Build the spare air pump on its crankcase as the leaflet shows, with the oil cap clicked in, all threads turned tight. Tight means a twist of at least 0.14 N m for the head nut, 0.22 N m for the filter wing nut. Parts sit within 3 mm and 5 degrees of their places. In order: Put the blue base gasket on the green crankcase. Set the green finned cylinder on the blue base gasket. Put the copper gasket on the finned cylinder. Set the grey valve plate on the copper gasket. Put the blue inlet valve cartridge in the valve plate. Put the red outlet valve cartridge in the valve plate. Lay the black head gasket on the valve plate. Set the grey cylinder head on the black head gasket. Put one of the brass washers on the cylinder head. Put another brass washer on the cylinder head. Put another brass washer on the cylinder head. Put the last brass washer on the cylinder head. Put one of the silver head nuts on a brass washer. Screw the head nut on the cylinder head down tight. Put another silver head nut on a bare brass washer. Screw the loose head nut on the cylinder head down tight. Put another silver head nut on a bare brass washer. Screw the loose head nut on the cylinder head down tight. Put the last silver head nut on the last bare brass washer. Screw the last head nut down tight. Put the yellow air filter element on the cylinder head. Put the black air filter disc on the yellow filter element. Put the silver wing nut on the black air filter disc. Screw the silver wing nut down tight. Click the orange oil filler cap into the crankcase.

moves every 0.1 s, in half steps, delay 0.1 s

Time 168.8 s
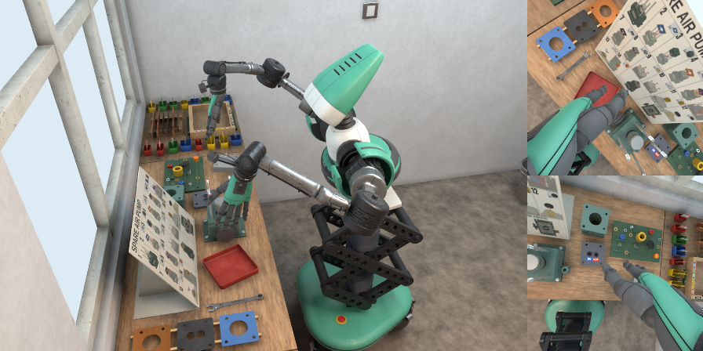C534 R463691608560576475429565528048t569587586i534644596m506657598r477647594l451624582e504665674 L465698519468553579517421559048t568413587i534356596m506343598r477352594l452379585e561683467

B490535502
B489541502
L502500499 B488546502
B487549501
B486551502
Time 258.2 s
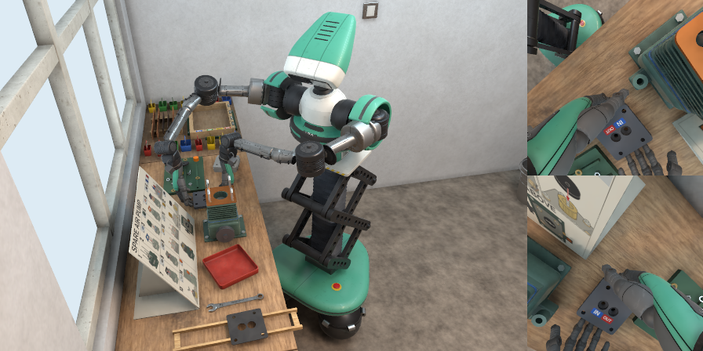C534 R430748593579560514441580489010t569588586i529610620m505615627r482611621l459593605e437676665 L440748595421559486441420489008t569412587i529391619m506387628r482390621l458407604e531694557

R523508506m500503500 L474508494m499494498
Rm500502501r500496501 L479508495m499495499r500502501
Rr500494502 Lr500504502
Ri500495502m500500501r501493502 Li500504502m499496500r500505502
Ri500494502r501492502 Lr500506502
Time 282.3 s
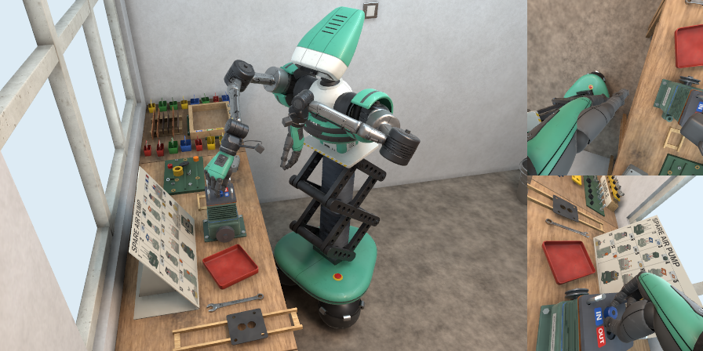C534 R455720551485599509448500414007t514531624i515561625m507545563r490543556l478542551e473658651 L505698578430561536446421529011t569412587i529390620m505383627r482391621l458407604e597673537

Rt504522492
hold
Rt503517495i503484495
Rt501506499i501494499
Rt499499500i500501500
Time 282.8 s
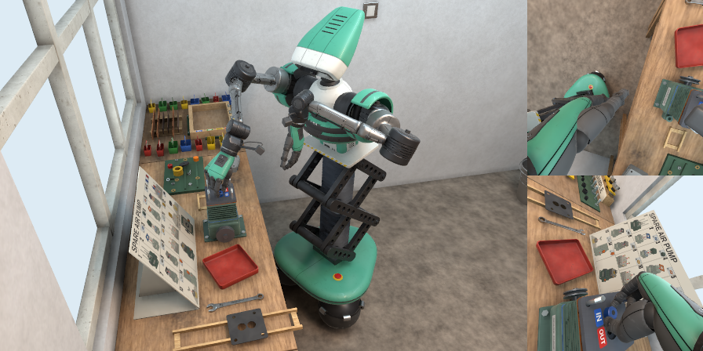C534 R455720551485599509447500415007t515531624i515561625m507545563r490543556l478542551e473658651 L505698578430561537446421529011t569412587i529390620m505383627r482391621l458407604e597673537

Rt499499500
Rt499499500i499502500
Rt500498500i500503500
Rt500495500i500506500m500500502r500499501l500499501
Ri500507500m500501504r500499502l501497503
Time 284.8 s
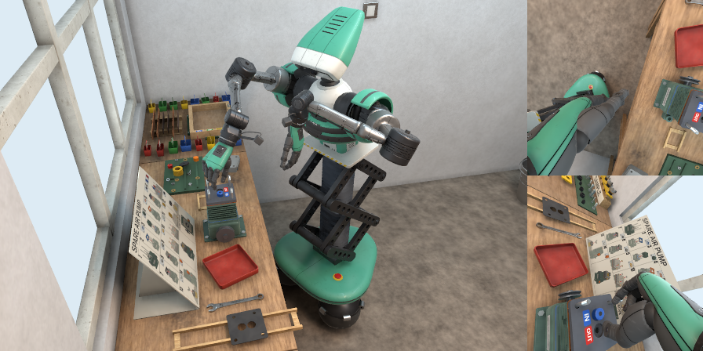C534 R454710552486599509447501415018t515523624i516570625m507543574r490540566l479539560e473655653 L505698578430561537446421529011t569412587i529390620m505383627r482391621l458407604e597673537

R441430556499486481500
R430444568497486482500
R423466575496488483500e459512567
R422490581495490486500e461518573
R423508583495492489500e464524574
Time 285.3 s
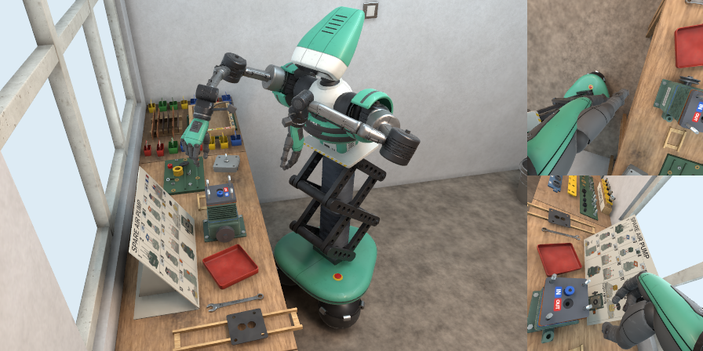C534 R438696567500600506458506410020t515522624i515571625m507543574r490540566l479539560e463655669 L504698578430561537446421529011t569412587i529390620m505383627r482391621l458407604e597673537

R427522585494494492500e467528574
R431528587495496496500e473526577
R435534589496496501500
R440538588497496502500
R442542589497498502500
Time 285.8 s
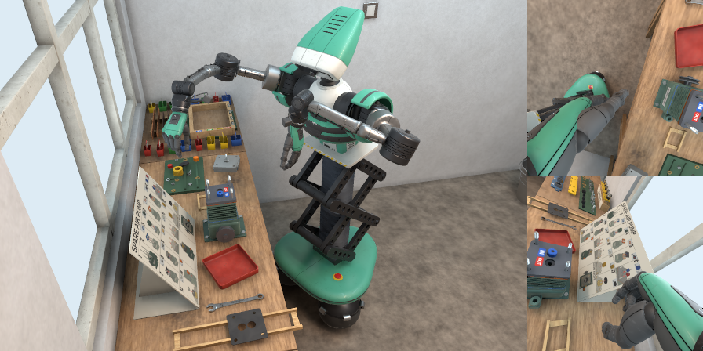C534 R419701590505600501463503407020t515522624i515571625m507543574r490540566l479539560e455662690 L504698578430561537446421529011t569412587i529390620m505383627r482391621l458407604e597673537

R445544589498500504500
R449546591500500507500e502522569
R452548589501500509500
R457552589501500509500
R460558586501500509500
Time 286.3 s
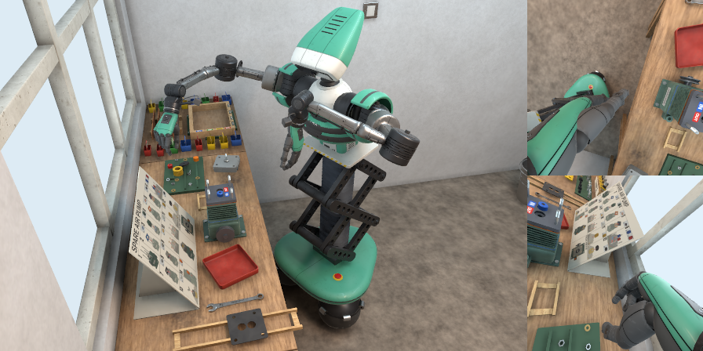C534 R405714614500600500464500407020t515522624i515571625m507543574r490540566l479539560e454670710 L504698578430561537446421529011t569412587i529390620m505383627r482391621l458407604e597674537

R465564586503500508500
R468568583504500509500
R471572581505500511500e517520549
R472574578505500511500
R473572577504500509500
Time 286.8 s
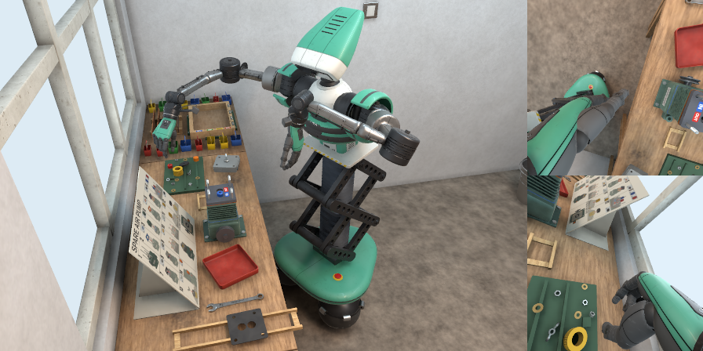C534 R394733639491600503464499407020t515522624i515571625m507543574r490540566l479539560e459679727 L504698578430561537446421529011t569412587i529390620m505383627r482391621l458407604e597673537

R475574576506500508500
R479558561506500508500
R485542545
R492520523502500503500
hold
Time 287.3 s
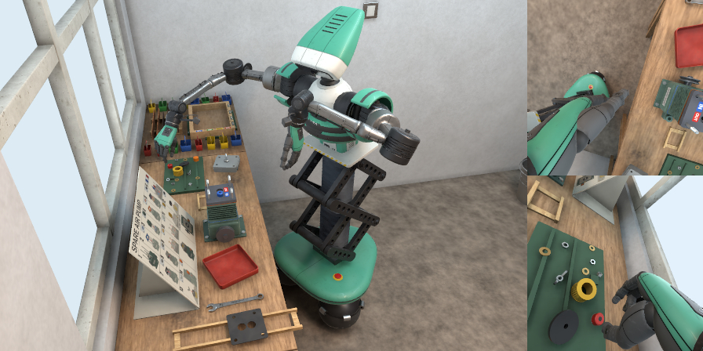C534 R389749656485599506464500407020t515522624i515571625m507543574r490540566l479539560e461684733 L504698578430561537446421529011t569412587i529390620m505383627r482391621l458407604e597673537

R502498499
hold
R500502500
R502520499498502501500
R503536498
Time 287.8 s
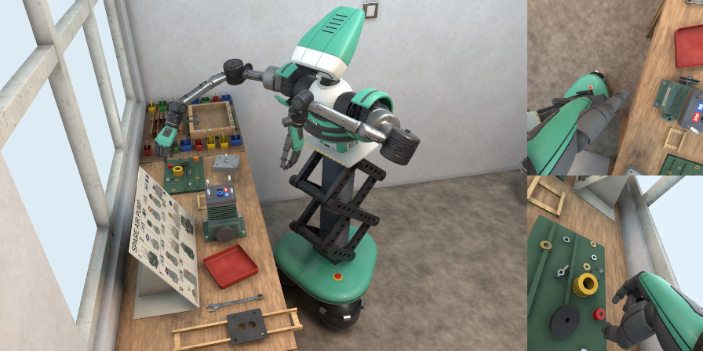C534 R389749656484598507464500407020t515522624i515571625m507543574r490540566l479539560e461684733 L504698578430561537446421529011t569412587i529390620m505383627r482391621l458407604e597673537

R504538499
R500528500
R500516500
hold
hold
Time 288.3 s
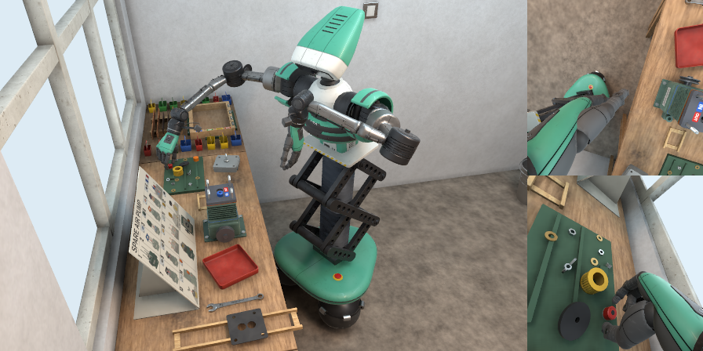C534 R389757655483598506463500407020t515522624i515571625m507543574r490540566l479539560e461686732 L504698578430561537446421529011t569412587i529390620m505383627r482391621l458407604e597673537

Rt500502500i500498500
Rt500504500i500496500
hold
Ri500496500
Rt500503500i500496500
Ri500496500
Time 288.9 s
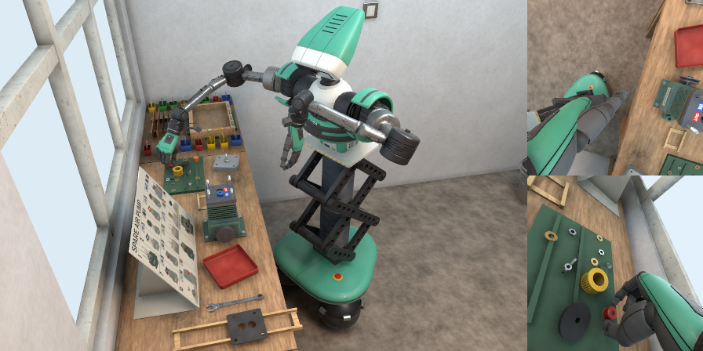C534 R389757655483598506463500407013t515526624i516566625m507543574r490540566l479539560e461686732 L504698578430561537446421529011t569412587i529390620m505383627r482391621l458407604e597673537

Ri500496500
Rt500503500i500496500
Ri500495500
Rt500499501i500499500
Rt500506499i501492498m500500499r500500499l500500499
Rt501515496i502485495m500500497r500500497l501500497
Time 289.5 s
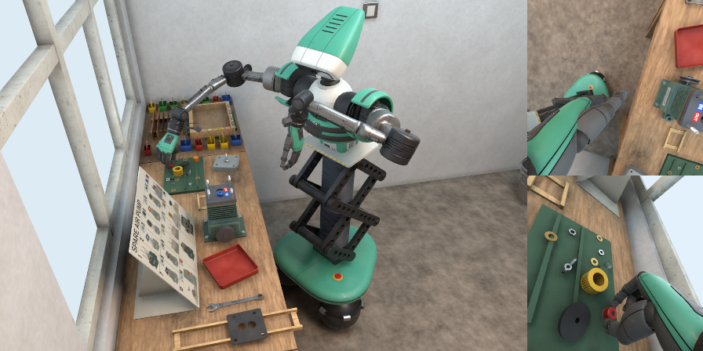C534 R389757655483598506463500407010t515527625i516562626m507543574r490540566l479539560e461686732 L504698578430561537446421529011t569412587i529390620m505383627r482391621l458407604e597673537

Rt502521493i503481492
R500496500m500500497r500500497
R500492500t502522493i504480492m500500497r500500497l501500497
R500484500t501515496i502486496m500500497
R500478500t501510498i501491498m500500497r500500497
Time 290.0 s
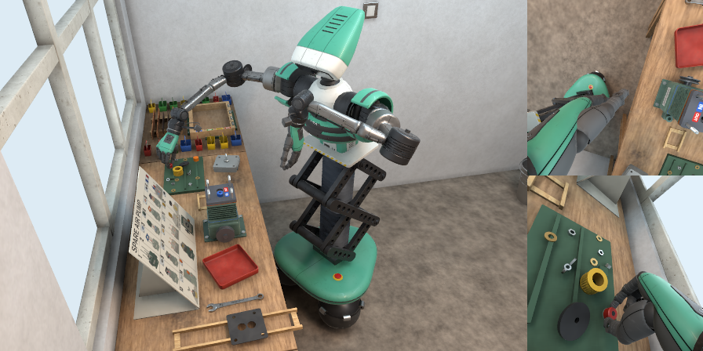C534 R389756655483598506463500407007t515530624i516560625m507543570r490540562l479539557e461685732 L504698578430561537446421529011t569412587i529390620m505383627r482391621l458407604e597673537

R500470500m500500497r500500497l500500498
R501466502m500500497l500500498
R501476502m500500497r500501497l500500498
R500490500
Rm500501498l500501499
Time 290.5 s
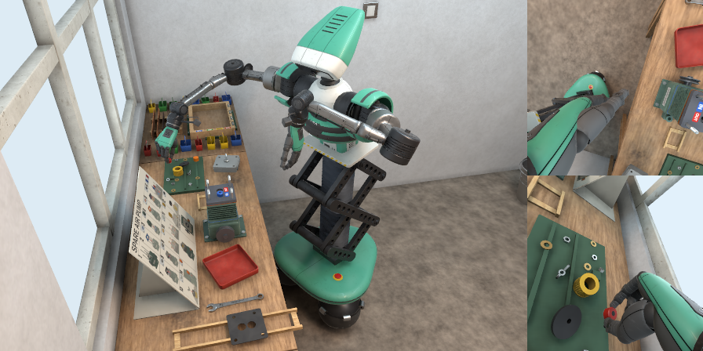C534 R389749656483598506463500407008t515529624i516561626m507544565r490540558l479539553e462684733 L504698578430561537446421529011t569412587i529390620m505383627r482391621l458407604e597673537

hold
R502496499r499501499l500501499
R511476488499502498500
R518454473500506500500
R527432459500508500500r500502499l500501499e498478497
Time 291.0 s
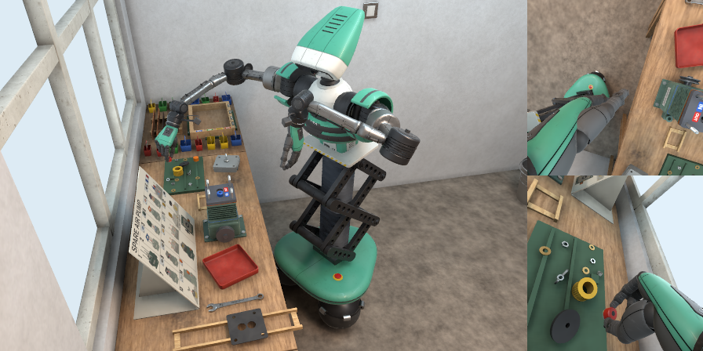C534 R391745653484598506461500408008t515529624i516561626m507545563r490541556l478541551e462683733 L504698578430561537446421529011t569412587i529390620m505383627r482391621l458407604e597673537

R533416450500508500500e496474491
R537410448500508500500t502511497i501489496e494474487
R537410448500508500500t503513496i502487495e492472481
R537412448502510499500t503511497i502489497m500501499e492470474
R536410446502510499500t502513496i502488496e490464468
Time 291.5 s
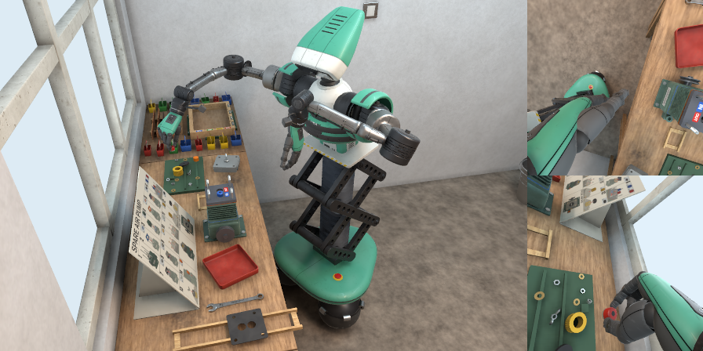C534 R400722639485599508454500411008t516529624i516560625m507545563r490543556l478542551e460676729 L504698578430561537446421529011t569412587i529390620m505383627r482391621l458407604e597673537

R537412445500510500500t501510497i501491497
R538414442500510500500
R546430434500510500500
R553448422500512500500
R557470414500514500500e492458432
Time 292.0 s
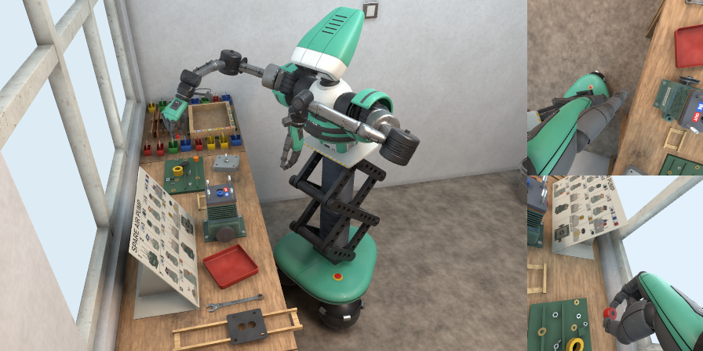C534 R412702622485598509445500416009t516529624i515561625m507546562r490543556l478542551e457666717 L504698578430561536446421529011t569412587i529390620m505383627r482391621l458407604e597673537

R561486409500516500500
R563496408500516500500
R563500408498514501500
R564502409498514501500e507470412
R564500409499516498500
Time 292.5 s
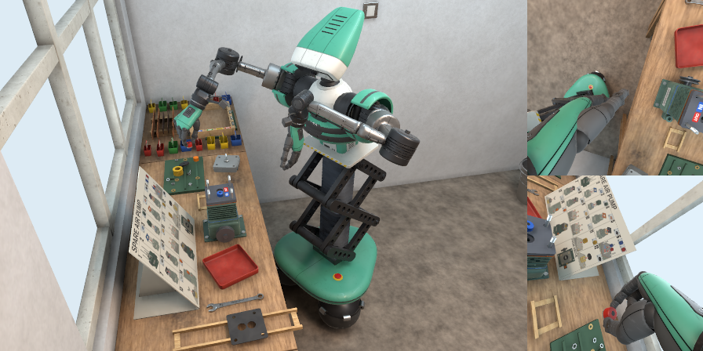C534 R428700597487598511434500425009t516529624i515561625m507546562r490543556l478542551e457658695 L504698578430561536446421529011t569412587i529390620m505383627r482391621l458407604e597673537

R564498409499516498500
R564502409500516500500
R563500408500516500500e536486397
R563500408498514501500e545488396
R562510413498514501500
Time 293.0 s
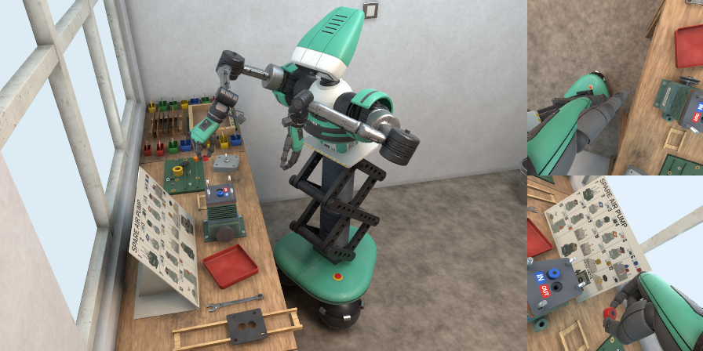C534 R443700575489599513424500434009t516529624i515561625m507546562r490543556l478542551e462654673 L504698578430561536446421529011t569412587i529390620m505383627r482391621l458407604e597673537

R556526422500514500500
R540550443500510500500
R524570464498506501500
R512570482e506524474
R508554490t500510497
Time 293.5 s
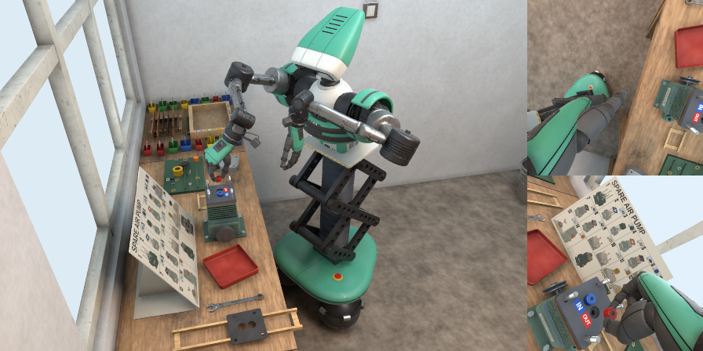C534 R454714559490598514419500442009t516529624i515561625m507546562r490543556l478542551e472660652 L504698578430561537446421529011t569412587i529390620m505383627r482391621l458407604e597673537

R505528497t500511497i502489497
R503510500500500500500t500510497i502490497
Rt500510498
hold
hold
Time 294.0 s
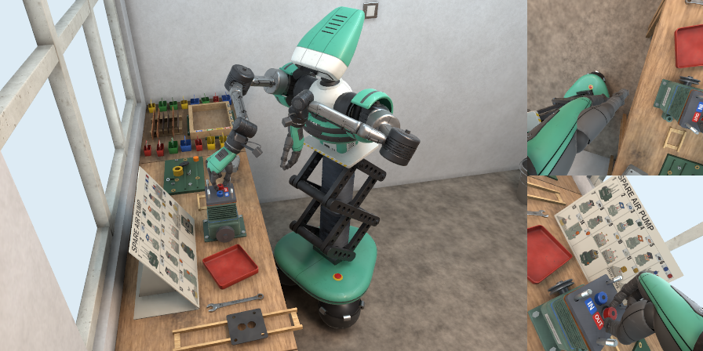C534 R454718558490598514419500442009t515529624i516561626m507546562r490543556l478542551e472661651 L504698578430561537446421529011t569412587i529390620m505383627r482391621l458407604e597673537

R498500497
R494502495
R497506495
R499508498
R501510502
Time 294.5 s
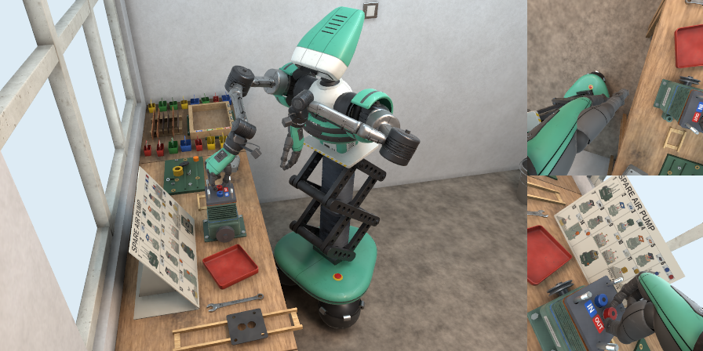C534 R454719557490598514419500442009t514529624i516561625m507546562r490543556l478542551e472662650 L504698578430561537446421529011t569412587i529390620m505383627r482391621l458407604e597673537

R501510502500504500500
R498510501500516500500t502512496i501488496
R498508501502528499500t503514496i502486496
R498506501502534499500t503516495i502484495
R501504502500536500500t504515496i502487496
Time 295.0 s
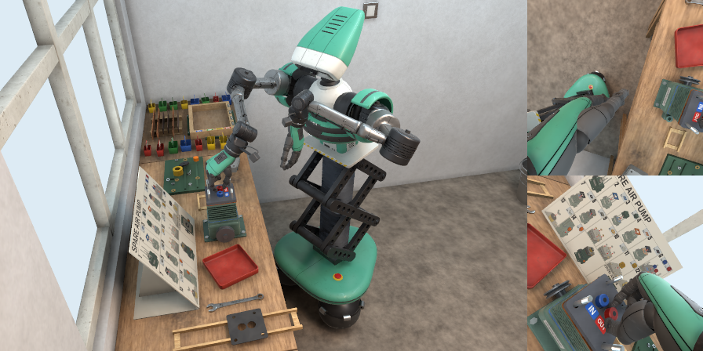C534 R454720557492599515411500454008t514529624i516560625m507546562r490543556l478542551e474663648 L504698578430561537446421529011t569412587i529390620m505383627r482391621l458407604e597673537

R500504503500536500500t504517495i502486495e521522471
R500504503502536499500t505519494i503483494e521532474
R500504503502536499500t504521493i503481492
R500504503500538500500t504522493i503480492e529530468
R501504502500538500500
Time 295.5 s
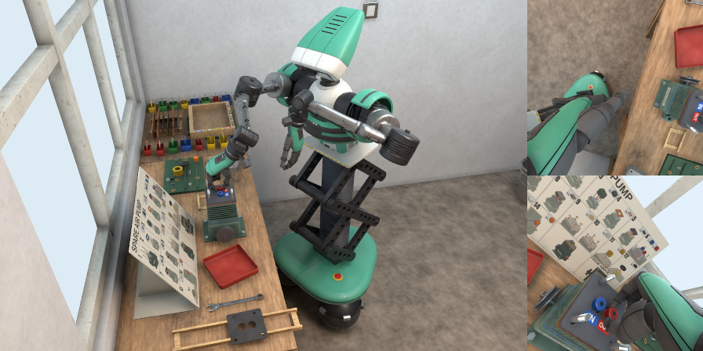C534 R453720557497599516401499488008t515530624i516560625m507546562r490543556l478542551e481670638 L504698578430561537446421529011t569412587i529390620m505383627r482391621l458407604e597673537

R501504502502534499500e539534465
R501506502502522499500
hold
hold
Rt502516495i501485495
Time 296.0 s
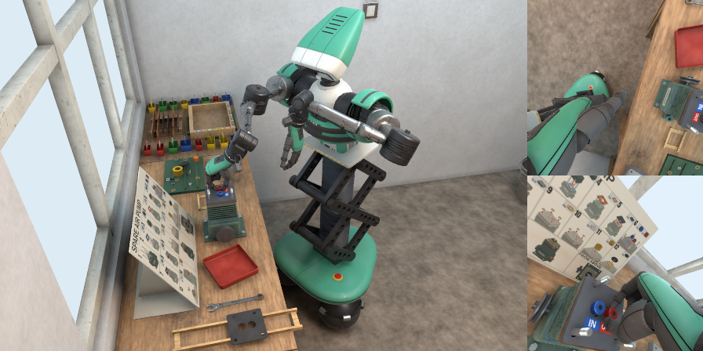C534 R453720557500599517400499505008t516530624i517560625m507546562r490543556l478542551e487674634 L505698578430561537446421529011t569412587i529390620m505383627r482391621l458407604e597673537

Rt501506499i500495499
Rt500499500i500501500
Rt500499500i501501500
Rt500498500i500502500
Rt500498500i500503500
